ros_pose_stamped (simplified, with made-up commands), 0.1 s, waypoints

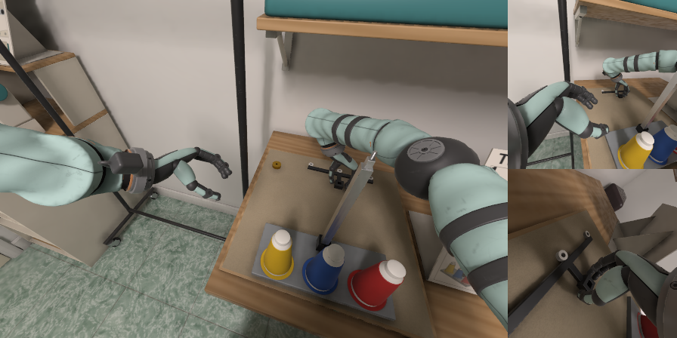R 617 -267 804, -20 7 -98, -34 -94 0, 31, tips 13 18 104, 18 61 105, 4 62 105. L 443 61 1002, -15 -75 -64, -98 19 0, 40, tips 12 -13 105, 20 -66 105, 6 -66 106. Base. Head 0 31. Camera 209 0 1274, 71 0 -71, 0 -100 0
right_pose: {position: {x: 0.6168, y: -0.2671, z: 0.8037}, orientation: {x: -0.980, y: 0.170, z: 0.105, w: 0.019}}
right_gripper: {position: 0.0306}
right_thumb: {thumb_x: 0.0131, thumb_y: 0.0184, thumb_z: 0.1040}
right_index: {index_x: 0.0177, index_y: 0.0608, index_z: 0.1054}
right_middle: {middle_x: 0.0035, middle_y: 0.0624, middle_z: 0.1049}
left_pose: {position: {x: 0.4433, y: 0.0609, z: 1.0025}, orientation: {x: 0.577, y: -0.699, z: 0.268, w: 0.328}}
left_gripper: {position: 0.0404}
left_thumb: {thumb_x: 0.0124, thumb_y: -0.0129, thumb_z: 0.1046}
left_index: {index_x: 0.0201, index_y: -0.0657, index_z: 0.1051}
left_middle: {middle_x: 0.0056, middle_y: -0.0660, middle_z: 0.1056}
base: {forward: 0.0000, left: 0.0000, turn_left: 0.000}
head: {pan: -0.001, tilt: 0.546}

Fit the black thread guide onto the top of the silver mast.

right_pose: {position: {x: 0.6165, y: -0.2676, z: 0.8012}, orientation: {x: -0.980, y: 0.171, z: 0.104, w: 0.019}}
right_gripper: {position: 0.0201}
right_thumb: {thumb_x: 0.0131, thumb_y: 0.0204, thumb_z: 0.1041}
right_index: {index_x: 0.0177, index_y: 0.0588, index_z: 0.1054}
right_middle: {middle_x: 0.0035, middle_y: 0.0614, middle_z: 0.1049}
left_pose: {position: {x: 0.4428, y: 0.0600, z: 1.0027}, orientation: {x: 0.577, y: -0.697, z: 0.270, w: 0.328}}
left_gripper: {position: 0.0401}
left_thumb: {thumb_x: 0.0123, thumb_y: -0.0134, thumb_z: 0.1049}
left_index: {index_x: 0.0201, index_y: -0.0654, index_z: 0.1058}
left_middle: {middle_x: 0.0056, middle_y: -0.0659, middle_z: 0.1057}
base: {forward: 0.0001, left: -0.0005, turn_left: 0.000}
head: {pan: 0.005, tilt: 0.548}
